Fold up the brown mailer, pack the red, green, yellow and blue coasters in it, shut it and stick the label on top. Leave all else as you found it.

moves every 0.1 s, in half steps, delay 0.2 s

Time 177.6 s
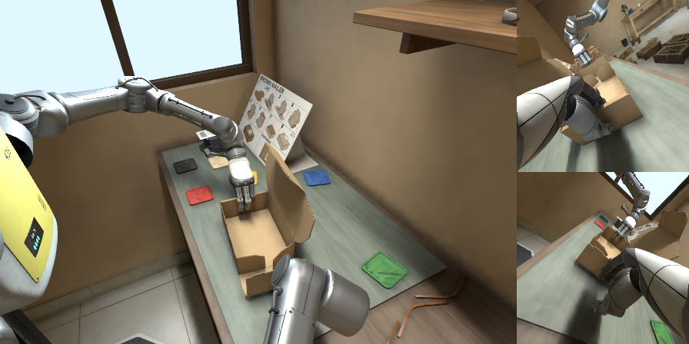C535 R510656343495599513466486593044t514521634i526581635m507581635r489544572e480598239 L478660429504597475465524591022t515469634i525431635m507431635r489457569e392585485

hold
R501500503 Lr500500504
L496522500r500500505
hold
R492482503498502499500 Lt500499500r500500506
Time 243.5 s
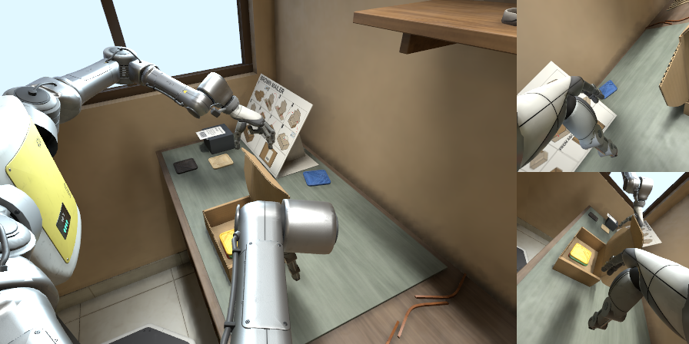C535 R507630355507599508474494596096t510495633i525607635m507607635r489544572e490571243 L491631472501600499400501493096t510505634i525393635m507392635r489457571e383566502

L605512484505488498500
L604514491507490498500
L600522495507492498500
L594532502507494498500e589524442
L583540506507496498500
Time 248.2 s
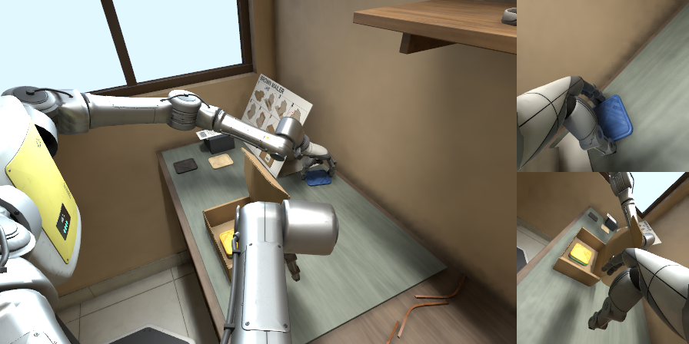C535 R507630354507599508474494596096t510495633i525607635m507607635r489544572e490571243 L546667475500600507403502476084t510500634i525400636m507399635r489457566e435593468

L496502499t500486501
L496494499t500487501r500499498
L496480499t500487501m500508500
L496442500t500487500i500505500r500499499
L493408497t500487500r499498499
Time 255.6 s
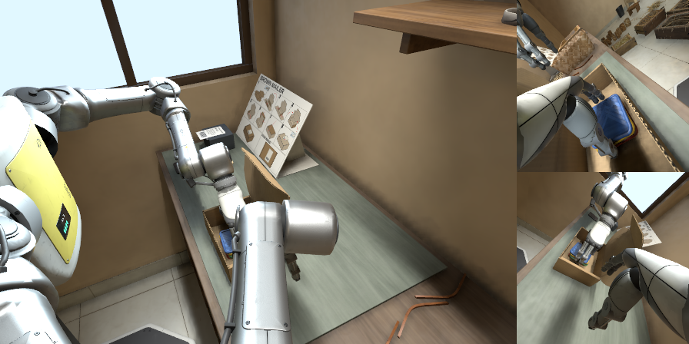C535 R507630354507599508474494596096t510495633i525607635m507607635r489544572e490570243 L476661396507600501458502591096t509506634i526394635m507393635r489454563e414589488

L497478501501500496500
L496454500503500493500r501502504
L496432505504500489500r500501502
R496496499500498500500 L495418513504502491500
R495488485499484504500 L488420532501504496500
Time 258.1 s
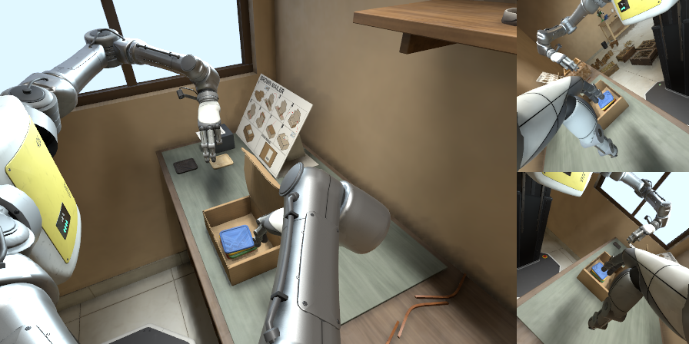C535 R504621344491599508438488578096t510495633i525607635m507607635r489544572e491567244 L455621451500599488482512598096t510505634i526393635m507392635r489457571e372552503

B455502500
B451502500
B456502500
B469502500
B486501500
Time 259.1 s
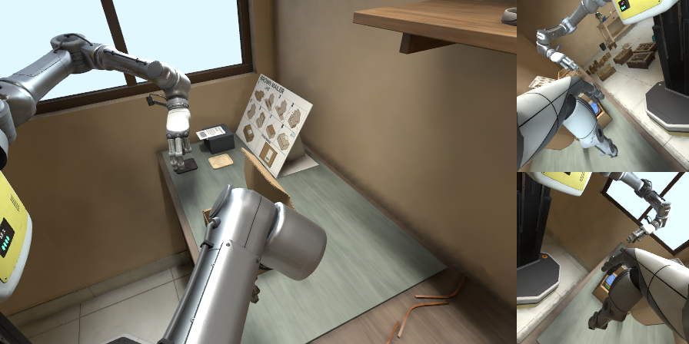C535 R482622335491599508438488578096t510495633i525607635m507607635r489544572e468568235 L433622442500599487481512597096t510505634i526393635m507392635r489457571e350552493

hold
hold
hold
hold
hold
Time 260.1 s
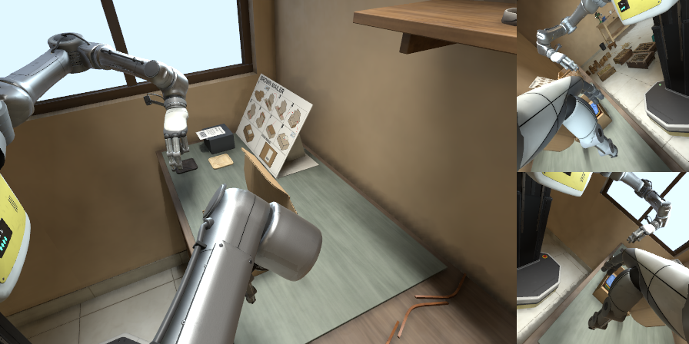C535 R481621335491599508438488578096t510495633i525607635m507607635r489544572e468567234 L432621442500599488482512598093t509506634i524391635m507401635r489457571e349552493

Lm501517463
Lm501503484
hold
hold
hold
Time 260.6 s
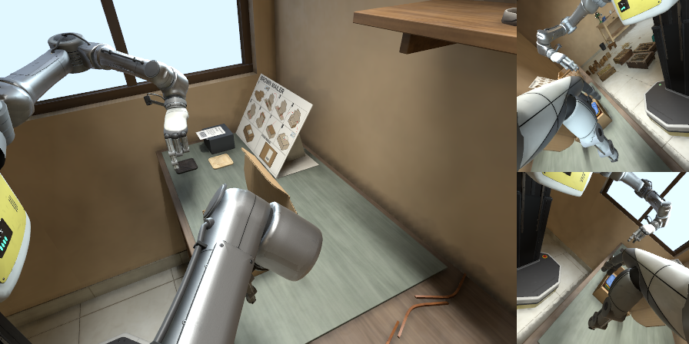C535 R481621335491599508438488578096t510495633i525607635m507607635r489544572e468567235 L432621442500599488482512598073t509510633i517388634m507453581r489457571e349552493

hold
Ri500501500m499498500
Rt500498500i497502500m498479497
Rt500497500i494504499m498451477
Rt499496500i492504499m500447457
Rt500497500i494503499m502465452
Rm502488468
hold
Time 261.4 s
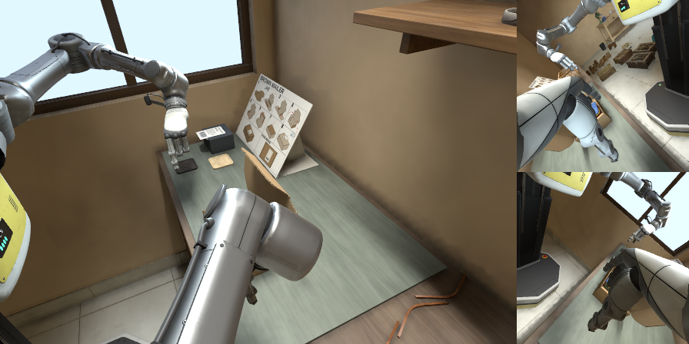C535 R481621335491599508438488578078t509492633i520611635m505559613r489544572e468567235 L432621442500599488482512598073t509510633i517388634m507453581r489457571e349552493

hold
hold
hold
R512494509502496501500t500502500i500499500 L516494504498504499500t500496501i499505501
R527490519503492503500t501505501i500495501 L533490508496508499500t501493501i499509501
R536488524503490503500t501508501i499493501 L542488508496510500500t502490501i500511501
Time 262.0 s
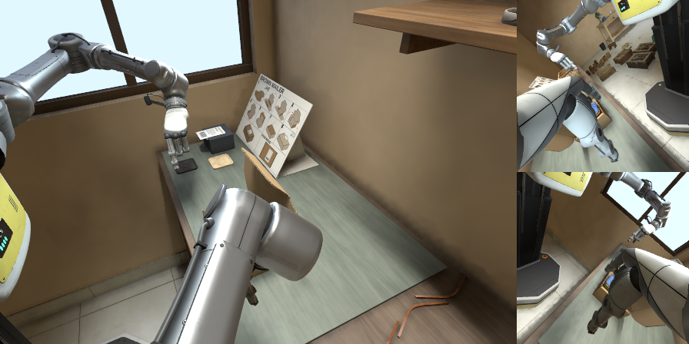C535 R481621335491599508438488578073t509490633i517612634m507547581r489544572e468567235 L432621442500599488482512598073t509510633i517388634m507453581r489457571e349552493

R536488524503490503500t502509500i500493499 L542488508496510500500t502490500i500511500
R535486522504488501500t502510500i500496499 L540488509496510499500t502490500i500510500
R531486520504488501500t501509500i500497498 L538486508496510499500t502490500i500511500
R530486522504490501500t502509500i500496499 L538486508496510499500t502490500i500511500
R534488524502490501500t502510500i500493500 L540488509496510499500t502490500i500511500e554508487
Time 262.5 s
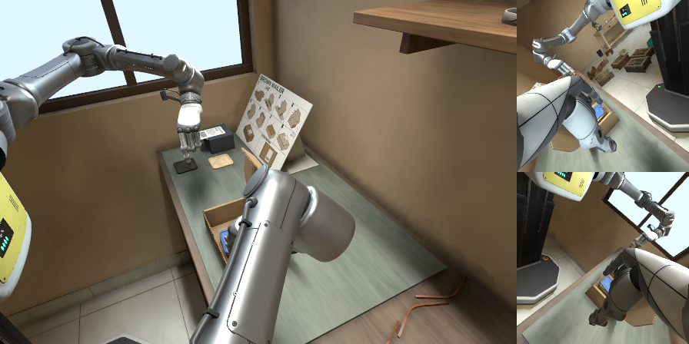C535 R490619340487599510432484571055t511502634i516599636m507547581r489544572e474571244 L442619444499599484490516598052t511497634i516404635m507453581r489457571e360555492

R534490524501490503500t502510500i500490500 L541488509498510499500t502490500i500511500
R534488524503490503500t502510500i500489500e522504554 L541486509498510499500t502490500i500511500
R533486521504490501500t502509500i500489500e520502553 L540488509496510499500t501492500i500505500
R533486521504490501500t501508500i500489500e521500557 L538488508496510499500t501493500i500505500
R532488523504490501500t501507500i500489500 L538488508496510499500t499501500i500504500
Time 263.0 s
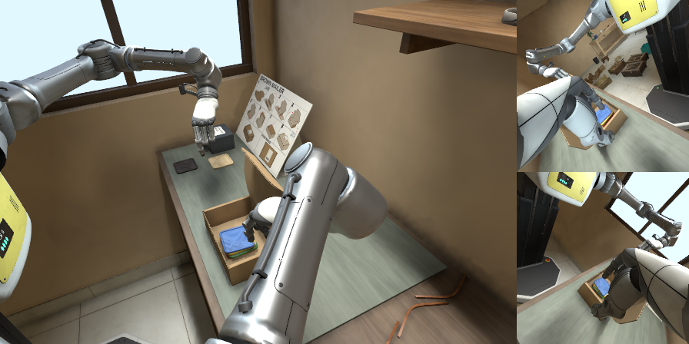C535 R499616347483598512426480564035t513516634i516588636m507547581r489544572e480574256 L453616447498598480499520598028t513481634i516421636m507453581r489457571e373558489

R534488524502490501500t501506500i500495500 L540486509496510499500t500490498i501516497m500500498r500500498
R534488524502490501500t500501500i500496500 L540488509498510499500t500499500i500501500m500500499r500500501
R533488521504490501500t501502500 L540488509498510499500t501496500m500500501r500500501
R532486523504490501500t500505499i501492498m500500499r500500499 L540488507498510499500m500500501
R530488522502490501500t500501500i500499500r500499500 L539488504496510499500
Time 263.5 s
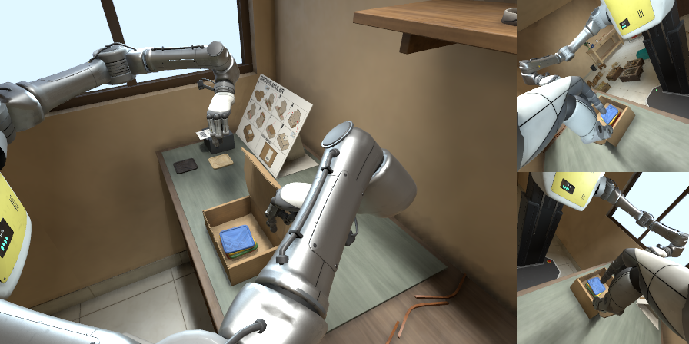C535 R509613353480597513421476556019t515526634i516575636m507547581r489544572e484574270 L464613449497597476509524597013t515472633i517434634m507453579r489457570e386560484

R524492526502492501500t500500501 L534492500498508499500
R515496527502494501500t500499501 L532498495498506499500
R508500531500496500500m500500501 L528502487500504500500e552504460
R500506532r500501500 L525506480e546502464
R496508533 L523508474e538502467
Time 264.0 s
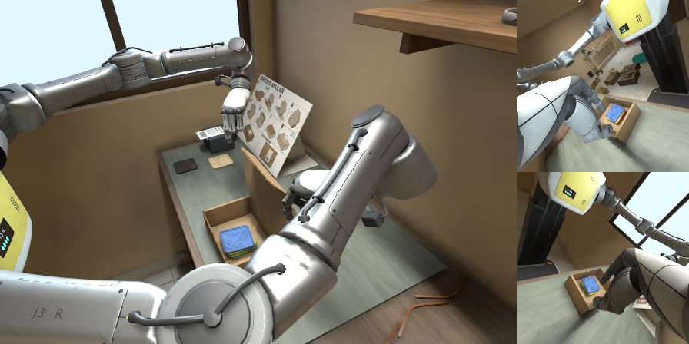C535 R516611360477596514417473549017t515527635i517573636m507547580r489543572e487573286 L475611450496596473517527595016t515472634i517427636m507453580r489457572e400562475

R496510533 L521508474
R495510535 L521508474
R493510534 L523510474
R493510534 L523510473
R494508532e497496548 L521508474
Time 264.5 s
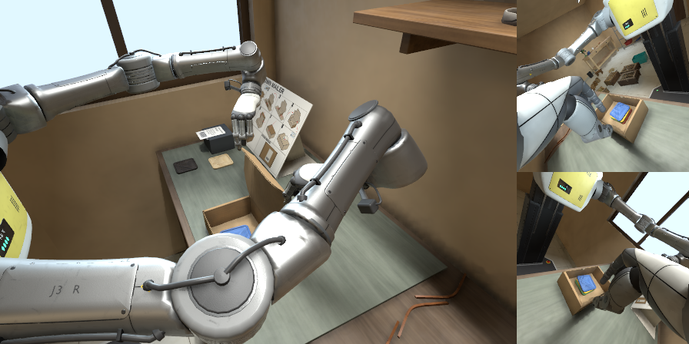C535 R517613369477596513417473548016t515528635i517573636m507547581r489544572e487574296 L482613444495596474517527595016t515472634i517427636m507453580r489457572e408563468

R495504519e497496535 L510504485
Re498498521
hold
hold
hold
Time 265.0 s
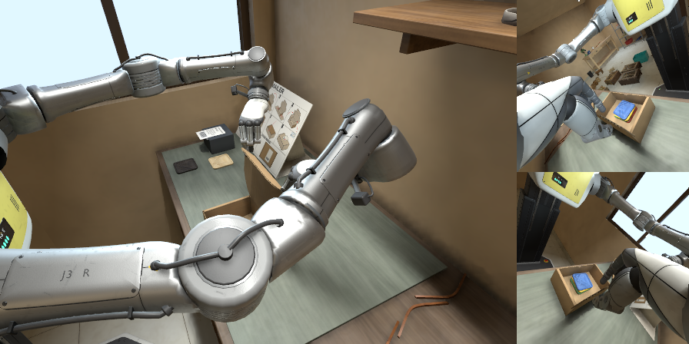C535 R516615375477596513417473548016t515528635i517573636m507547581r489544572e486574302 L487615440495596474517527595016t515472634i517427636m507453580r489457572e412564463

hold
L495498496
hold
hold
hold
R497512497501498503500t501505500i500496500 L494512500497502501500t501497500i500504500
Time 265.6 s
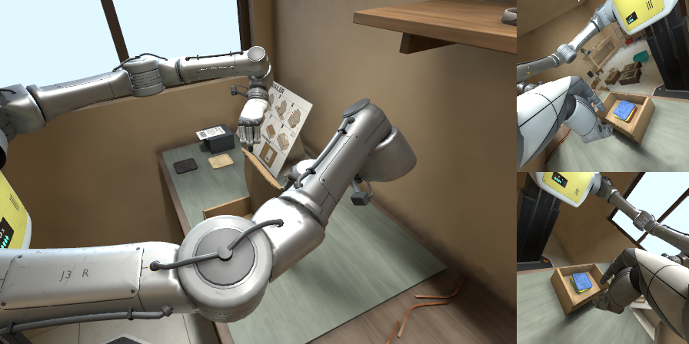C535 R516615375477596513417473548016t515528635i517573636m507547581r489544572e486574302 L487615440495596474517527595016t515472634i517427636m507453580r489457572e412564464

R498526495502496505500t501505499i500496499 L493526502494504500500t501496500i500505500
R496530494504502506500t501515496i501486496m500500498r500500498 L492530503493498502500i500505500
R494524493503510503500t501502500i500498500m499500500r500499500 L490522503495490502500t501497501
R493512491503516503500t500506499i500495499m500500499r500500499 L489510500496484500500t500493499i501508498m500500499r500500499
R493502491501520503500t501515495i503485495m500500497r500500498 L488500498498480499500t500501500i500501500m499500500r500500499
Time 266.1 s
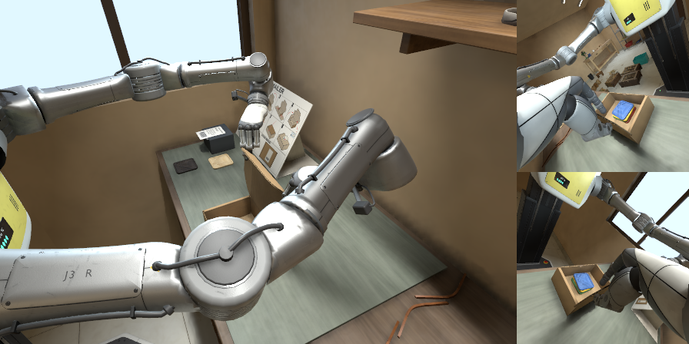C535 R516620375474595515417470547007t516534634i517567634m507547580r489544571e486576303 L486620440494595470518530594011t515469634i517431636m507453580r489457572e413568463

R494496493502522501500t502526489i504475489r500500497 L490498498498478499500t500499500i500501500r500501500
R493496495502524501500t501518493i503482493m500500497r500500497e501504458 L492498499498476499500t500501501i499497501m500500501r500500501
R491496495502528501500t501513496i502488496m500500497r500500497 L489498496499472497500e456494537
R486496492500532500500t500509498i501492498m500500497r500500497 L484496492501468498500
R479496492501534498500t499505499i500496499m500500497r500500497 L480494490503466499500
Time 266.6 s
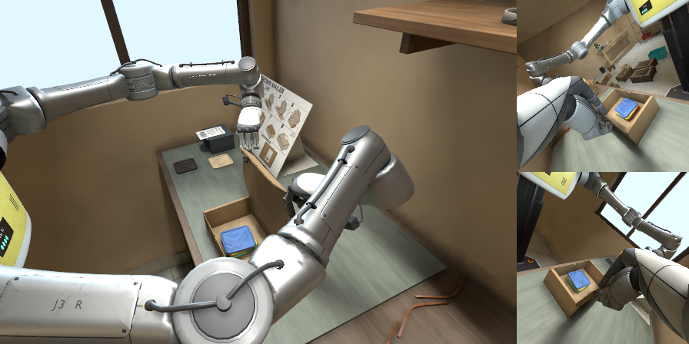C535 R515622374476595520427468561000t517541632i518561633m507547577r489543568e486580291 L485621440499595468500532595007t516467634i517434635m506453580r489457571e404569472

R479496492501534498500t499503499i499498499m500500497r500501497 L480496490500466500500t500499499
R481498495500534500500t499501500i499500500m500500497r500501497 L483496489500466500500
R482498497500536500500t499500500i499501500m500500497r500501498 L485498488500466500500e457480524
R481498495500536500500t499499500i499502500m500500499r500501500e489492444 L485498488501466498500t500498499
R481498495502534501500i499503501m500500502r500500502 L484496485499466497500t500497499
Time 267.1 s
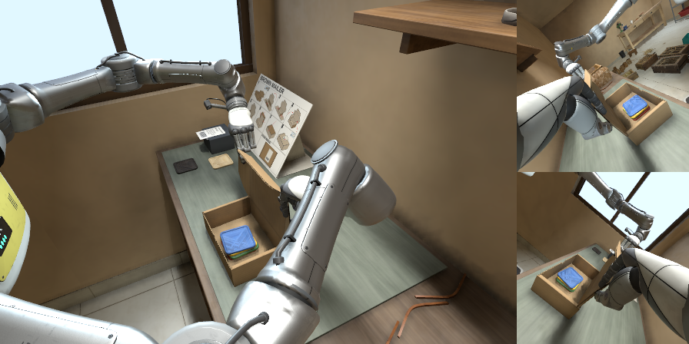C535 R512621373483595526447469579001t517538633i517563634m507548572r489544563e484580272 L481621438508595471473531591009t515468635i517432636m507453581r489457572e388565483

R480498497502534501500t499498500m500500504r500500504 L484496485498468499500
R481500499502534501500i499503501m500500504r500499504 L486500486498468499500t501496499i499499499
R480498501503534499500i500501500m500500504r500499503 L488500487499466497500
R480500501504534500500r500499502 L489498485499466497500t501495500
R480500501504534500500m499500503r500500502 L489498483499466497500t500495499i500503499m500500499r500500499e495432492
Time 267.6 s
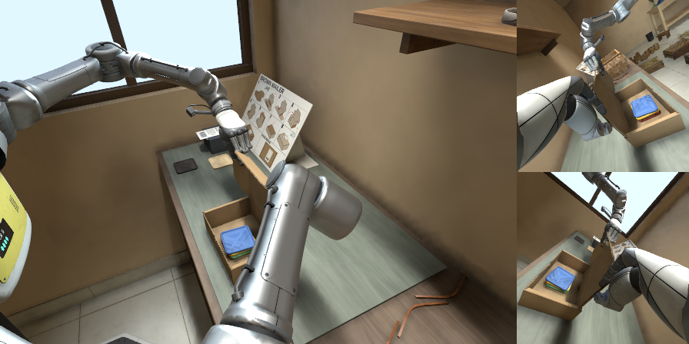C535 R508621372492595529474470592005t516535634i517566635m507547574r489545566e480576258 L478621435517595474447531579009t515469634i517433635m507453581r489457572e377557488

R480500501504534500500t500501500i500499500 L491498479499466497500t501488497i502511497m500500497r500500497e513408477
R480500503504532500500t500504499i500496499m500500499r500501500 L491498479497468497500t502480493i503519494m500500496e537380454
R479502505504532500500t500505499i500496499m500500497r500500497 L491500479497468497500t502480493i503519493r500500497
R478502507504532500500t500504499i500497499 L494498487500466496500t501485495i502513496m500500497r500500497
R478502507505532498500t500502500i500498500m500500498r500500498 L494498489501466496500t500489497i501508497m500500497r500500497
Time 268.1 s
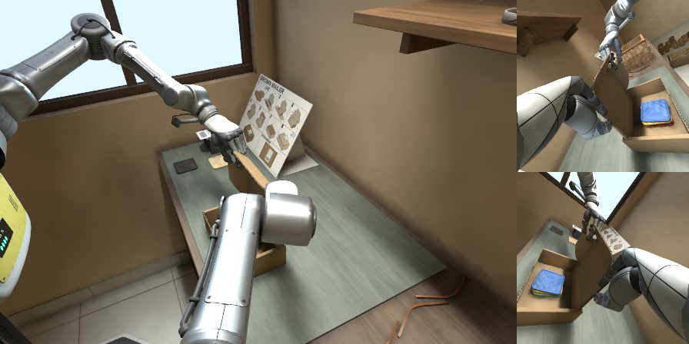C535 R504621373501594533503467594006t516535634i517566635m507547577r489544569e477571249 L476621430526594478427534559002t516464633i518438634m507453578r489457569e376536484

R481502510505534498500t500501500i500499500 L494498489501466496500t500492498i500505498m500500497r500500497
R484502509505530498500t499500500m500500501r500500501 L495500490501472498500t500495499i500502499m500500497r500500497
R494502504503504499500i500499499r500500502 L498500499501496498500t500497499i500501500m500500497r500499497
R504502500501478498500t500499500m500500502 L500500506502522501500t500499500i500499501m500500497
R510500497500464500500m500500502r500500502 L501500515502536501500t499500500i499498500r500498499
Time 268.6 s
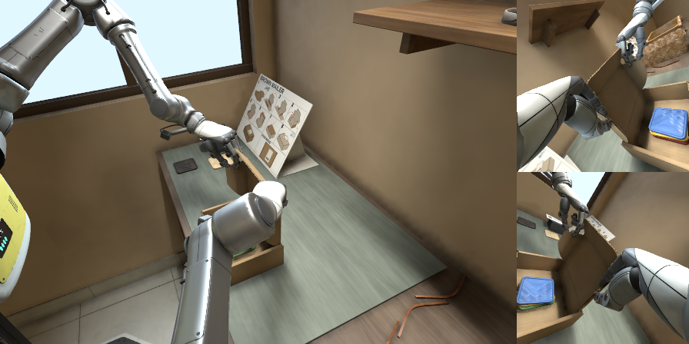C535 R500621375511593535528463589005t516536634i517567636m507547574r489544566e473587247 L475621427535593485414538535002t516463633i518439634m507453574r489456565e390513464

R511498494500464500500 L501500515500538500500t499501500i499498500m500500501r500499501
R511496494500472500500t500506499i500496499 L499500513500532500500i499498500m500500503r500500503
R508496495498478499500t501509498i501493498m500500497r500500497e514450520 L500500511500524500500t499501500i499497501m500500504r500501504
R506496496498480499500t501508498e510488519 L499498513501518498500t499502501i499496501m500500503r500501506
R504496495497480501500t500505499i500496499m500500497 L499498515501516498500m500500502r500501505e466624534
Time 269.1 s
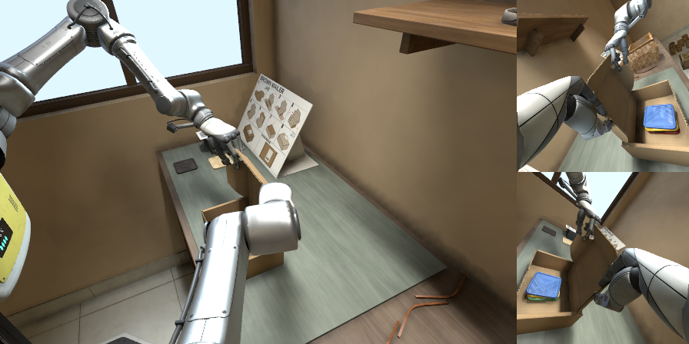C535 R502622373503593537505463593006t516534634i517565635m507547577r489544569e476569248 L476622429529593477426537557004t516465634i517436634m507453572r489455564e377533482

R507496494497474501500i500497500m500500497r500501497 L500498511500524500500m500500502r500501504e492608516
R509498493497466501500t500502500i499499500r500501498 L500500511499534502500m500500502e514592503
R511496494499462502500t500501500i500499500m500500499r500501500 L501496509498540499500m500500502
R509498493499460502500m500500502r500499502 L503496510500540500500m499500502
R508494495498460499500i499500500m500500503r500499503 L503494508499540502500t500499500m499500502
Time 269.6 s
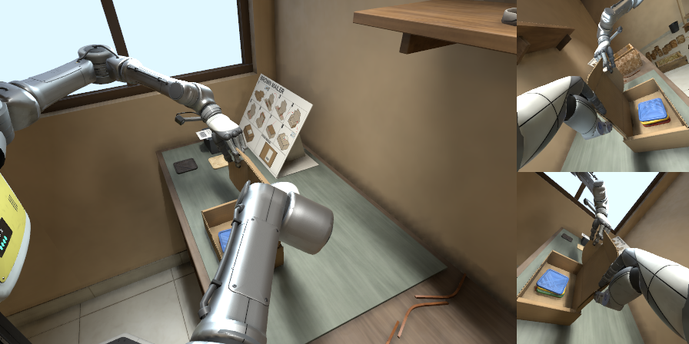C535 R504622372495593535483464592003t516537634i517565635m507547572r489545564e478571253 L476622433523594473440535572008t516467635i516432635m507453576r489457571e370562490

R508494497496462499500t500501500m500500504r500499503 L502494505501540503500m500500502
R508490497496464499500r500500503e520502561 L502488505502536501500m500500502
R506484496496466500500t500498500i500501500m500500502e518496560 L503480503504532501500
R503470497496472500500m500500502 L502470501504528501500
R501464496496480499500i500501500m500499503r500499503 L500462500502522501500
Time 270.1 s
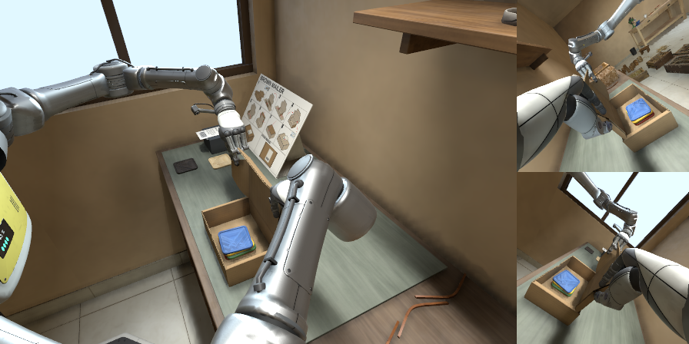C535 R507621371483594531453465581003t516537634i517565635m507547576r489544568e482577264 L476621435512594467468535588008t516467635i516432635m507453579r489457571e380572487

R499470497496488499500t500498500i500502500m499500502 L500470500502512501500
Rm499500502 L499486497
hold
Rm500500501
L498498499
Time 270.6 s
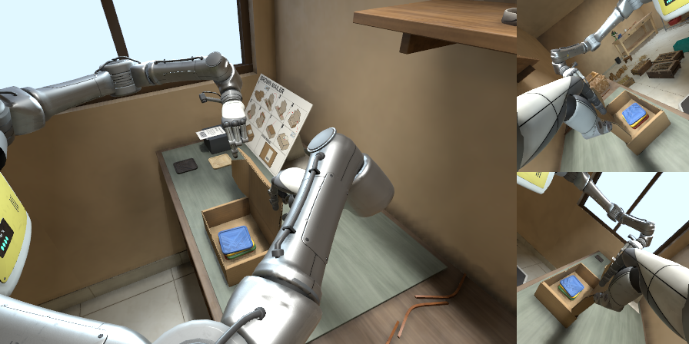C535 R507614371479594526440467573007t516534634i517567635m506547579r489543571e484575271 L477614436507594467483533593008t516466635i516432635m507453580r489457571e386570484

hold
R499496497497506501500t499496500i499504500 L497496501501496503500t500503500i500497500
R503494497489518502500t499492500i499508500e501502503 L500494504505484510500t499506499i500494500e504480500
R508492497482528502500t498490500i499510500e499478491 L504492506509476516500t499509499i500491500
R506492496481530504500t498489500i500511500e500464489 L506492507511472517500t498511500i499489500
R507492494481532504500t498489500i500511500 L503492508511472517500t498511500i499489500
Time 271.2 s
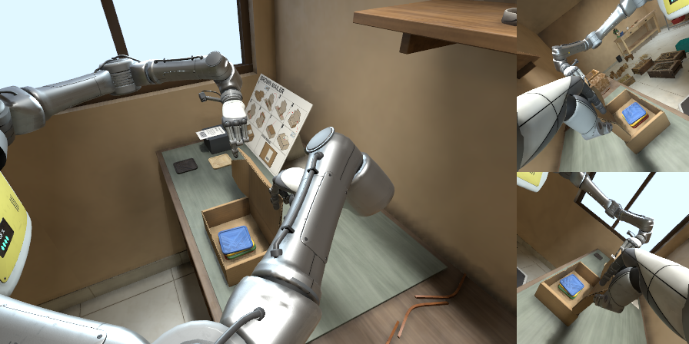C535 R508614370480595523445469578013t515530634i516571635m507547580r489543571e484574270 L477614437505595469477531592011t515469634i517430635m507453580r489457571e386568484

R508492497481532504500t498490500i500510500 L503492510511472517500t498511500i500489500
R510490497480530503500 L505490508511472517500
R508492497480530503500 L505492508511472517500
R508492497480532503500 L505492508511472517500
R508492495481532504500 L505492508511472515500
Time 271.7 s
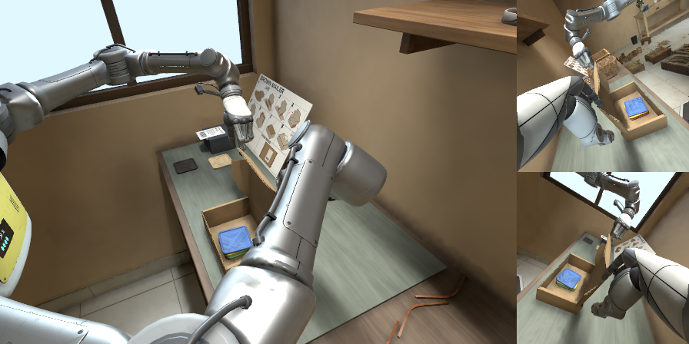C535 R511613369481598511470484594036t513515634i516587635m507547580r489543571e484565267 L478613439495597478450517585035t513485634i516414635m507453580r489457571e385560484

R508492497481530504500 L505492508511474515500e512466490
R508494497480530503500 L505494508511474517500
R507496498481528504500 L504498506509476516500
R504504500485522505500 L503504503507478515500
R501512503489516506500e504496519 L504512500504484512500
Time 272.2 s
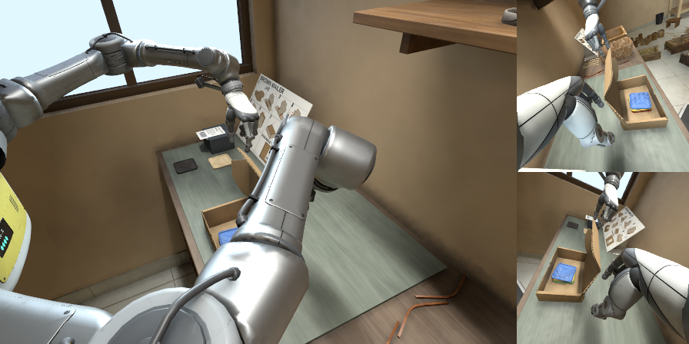C535 R513611368478598498499502600037t513514634i516588635m507547580r489543571e483558267 L480611442484598485429499570037t513486634i516413635m507453580r489457571e386551483

R498522506495510507500e505506519 L505522493498490510500
R493528512499506508500e507514522 L505528487495496509500
R489534517500504511500 L505532481493498508500
R485532522500502511500 L507534475492498505500
R481530527503500508500 L508530469492498503500
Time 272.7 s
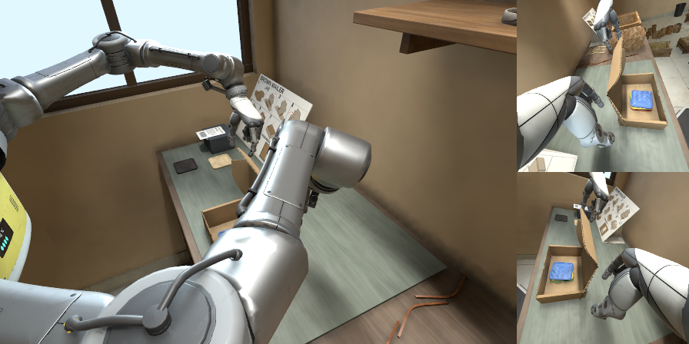C535 R514616369471595494512510599037t513514634i516588635m507547580r489543571e484557270 L481616441475595483421490561037t513486634i516413635m507453580r489457571e390551480

R477524526 L504524467496500500500
R475518520503498499500 L498518467499502497500
R472510513505502493500 L490510470503498493500
R470504501508508486500 L481504478506490485500e473478513
R469500492509514482500 L473500481507484481500e461468519
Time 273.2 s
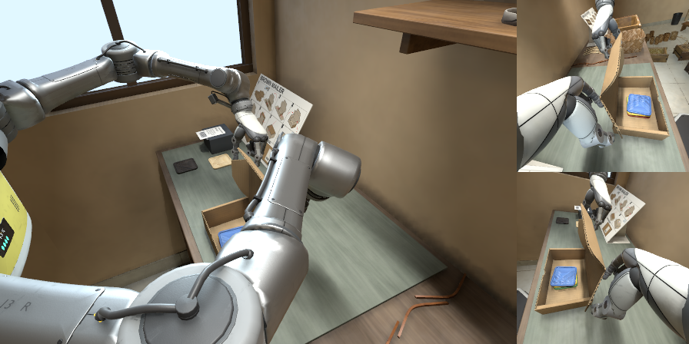C535 R509623375465594495512510599037t513514634i516588635m507547580r489543571e485562275 L483623434472593478421491561037t513486634i516413635m507453580r489457571e394557479

R469498492508520484500 L470498482507480481500
R472500496509522488500 L476498484504476484500
R477502498507524492500t500501500 L483502487502470488500
R481504499507526494500e493500478 L486504486499468491500
R481502504506528496500 L487502482497468492500
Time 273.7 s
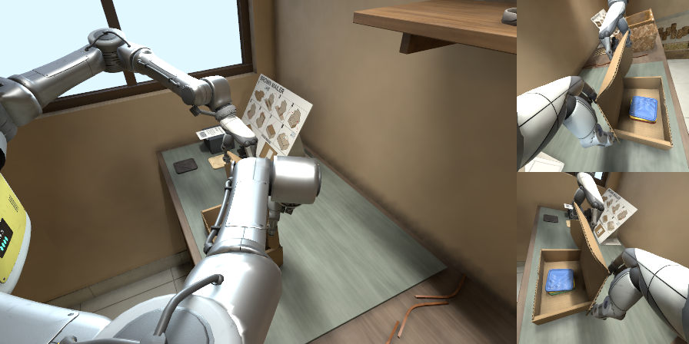C535 R502624375478597505526501597038t512513634i516588635m507547580r489543571e483558265 L479624429488597481412499548037t513486634i516412635m507453580r489457571e385548483

R481500505507528498500 L488502480496468494500
R480502507507526498500t500502500 L491504479496470494500t500499500
R480504507506522496500 L493504480498476493500
R479504509507518494500t501503500 L493504480499480491500
R479504511507514494500 L493502478502486490500
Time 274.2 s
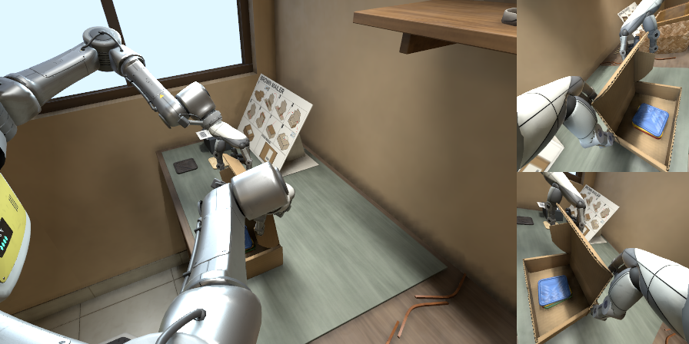C535 R498625377484598515548494587039t512513634i516588635m507547580r489543571e481562260 L477625424500597477403505522038t512487634i516412635m507453580r489457571e379550486

R476502512507510492500 L495502474502492488500t501497500m500499502
R478502513505504491500t501505499 L497502475502496490500t501496500
R485502511502500494500 L499500480502498494500t501495500m500499503
Rm500502503 Lm500499502
Lt501494500
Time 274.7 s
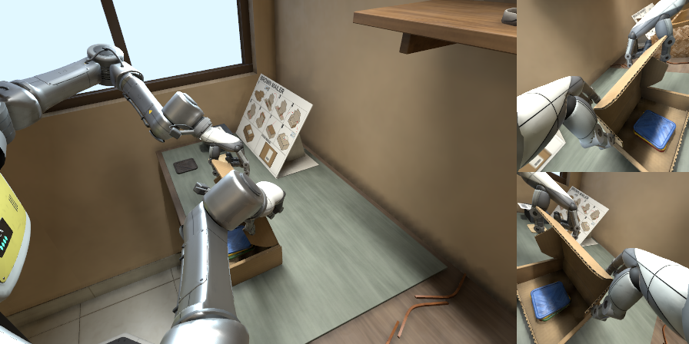C535 R494626378492597523558486580038t512513634i516588635m506546578r489543571e480571257 L475626420511597478401514510040t512489634i516412635m507453579r489457571e376562488

Rt501503500 Lt501493500m500499502
Rm500501502 Lt501493500
R493500502t500503501 L493500495503498499500t501492500
R488500504501494498500 L483500494503494497500m501500501e497506501
R483500506501492496500 L478502490503492497500e496514505
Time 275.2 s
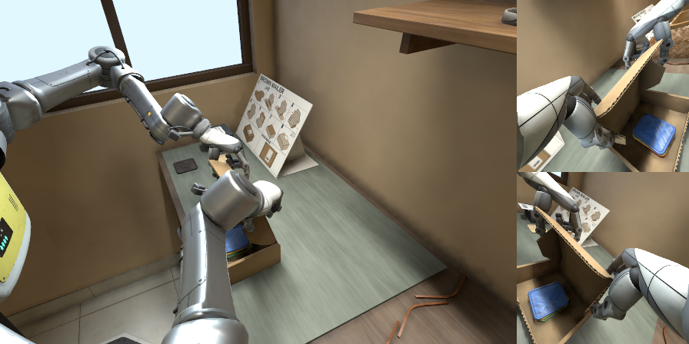C535 R494626379493597523558485580037t513515633i516588635m506547580r489543571e480572258 L475626420512597479402514510039t512488634i516412635m506452581r489457571e376562488

R481502510502494494500m501500502 L485502490504496495500
R482502513502498494500t500502500 L494502489504498495500
L499502491m500500502
Rm500501503 L501500492504500500500t501494499
Rt500502499
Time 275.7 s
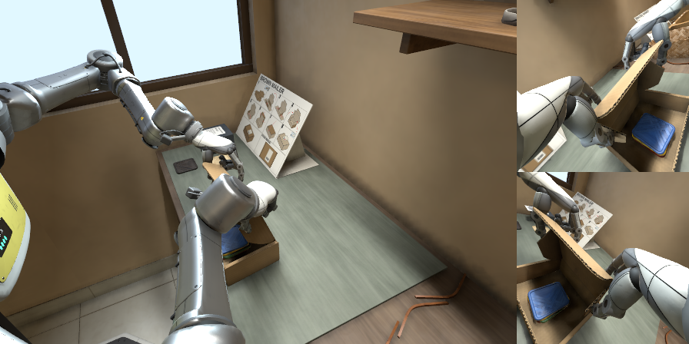C535 R492626380495597525554482582036t513515634i516588635m507546579r489543571e480574257 L472626419517597480402518506037t513486634i516412635m507454579r489457571e373566489

Lm501498503
Rm499502504
Lm501497503
R490498505500494500500 L494498493500498500500t501495500
R483498500507488505500 L475498497492492499500
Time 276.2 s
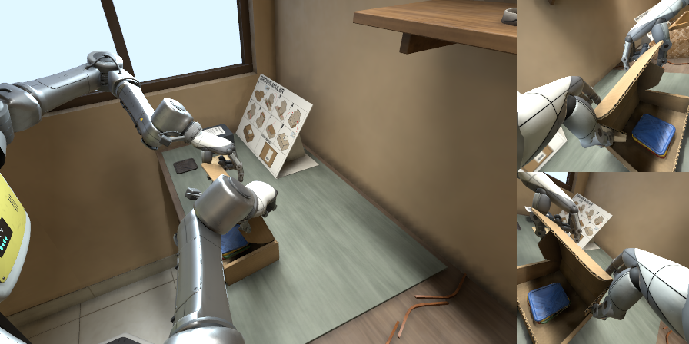C535 R491626380495597525555481582037t513514634i516588635m507546579r489543571e480575257 L471626419517597480402519506036t513485634i516412635m507455579r489457571e373566489

R478502496509488504500m500502504 L463502496491490495500m500497504
R476510495508494497500e494520489 L468510494502492490500m500498503
R474518494505502487500 L474518490511494487500t501497500
R474524490504508478500t500501500 L475526488516492487500t501498500m500500502
R476522491503508480500m500501500 L480524490515492489500m500501502
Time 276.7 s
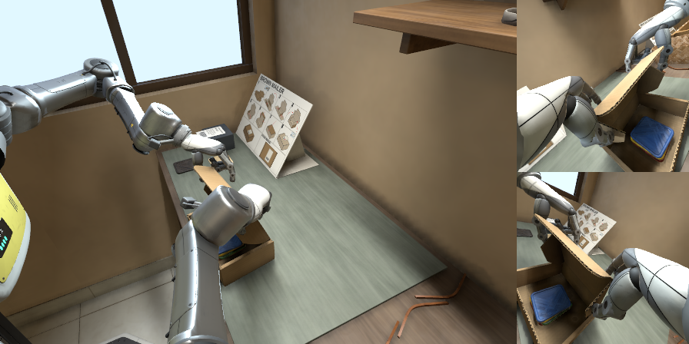C535 R487627379494595531549476584037t513515634i516588635m506548583r489543571e478577254 L465627418524595478403525501036t513484634i516412635m507451581r489457571e366572491

L489516496509494493500t500499500
Rm500500499
Lt500499500
Lt500499500m500501500
Rm501499499 Lt500499500
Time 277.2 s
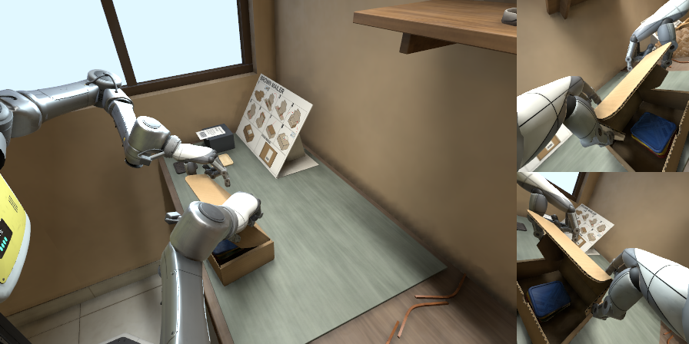C535 R484631378505594533549469581038t513514634i516588635m506548582r489543571e476587252 L462631417531594487405532499036t513484634i516412635m507451583r489457571e365581491

Lm499502499
R494508498498504493500 L494508498505496498500t500499500
R488524493498512484500m500499499 L487524495513490494500t500499500m499502498e514532490
R485534490501514481500t500503500 L481532493515486489500m500501498e514548486
R485536488504514484500 L481532493511486487500
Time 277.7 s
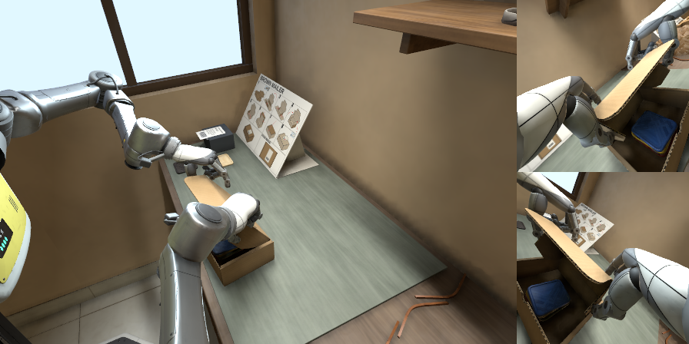C535 R484632378509594533550467580037t513514634i516588635m507547580r489543571e476588252 L462632417532594490405532498037t513485634i516412635m506453582r489457571e366582490

R490532488507508492500 L482530497502492488500
R493528485512502502500m500500501 L482526502491498490500
R495522481513494511500 L481520505482504495500
R493514480510490519500 L478516507478510500500m501500500
R490510481501492520500t500498500 L476514501482510508500
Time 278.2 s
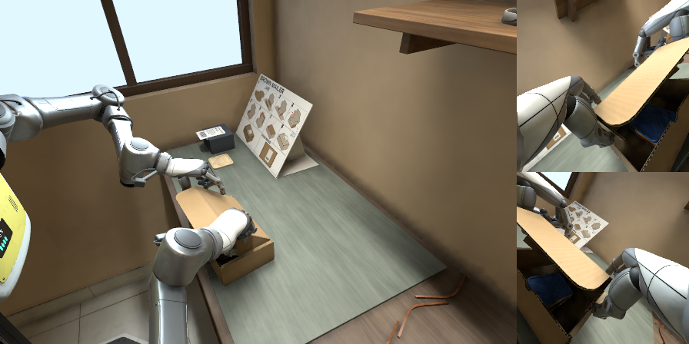C535 R481640374516591538553459574035t513516634i516588635m507547580r489543571e469602249 L458639416541591494409541492036t513485634i516412635m506453580r489457571e363593488

R487512484490496515500 L476512495491506518500
R482516485478498513500i500496500 L480512490501502526500
R479518488470500512500i500495500 L482516487507498533500
R491500495474502507500i500494500e538442536 L492498493508498524500t500495500i500507500m500500499r500500499
R513470505489500500500i500493500e527450523 L512468509506500507500t500495500i500508500m500500497r500500497e525452501
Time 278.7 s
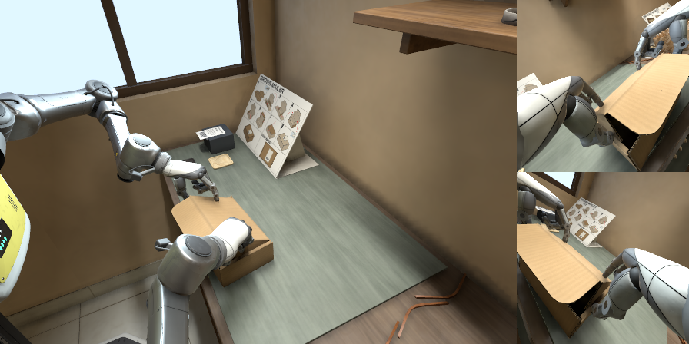C535 R477644370501595532555473579039t513515634i516592635m507547581r489543571e469596245 L452644415527595484404527494036t513484634i516411635m507453580r489457571e358589491

R535446515504500495500i500494500 L529448524503500493500t500502500i499500500m499500500r500500501
R550440519510500491500 L543440534501500487500i500496500r500500501
R543454516509500493500i500500501 L536454529501500487500t499505500
R522476509506500496500i500502500 L520476516
Ri500503500
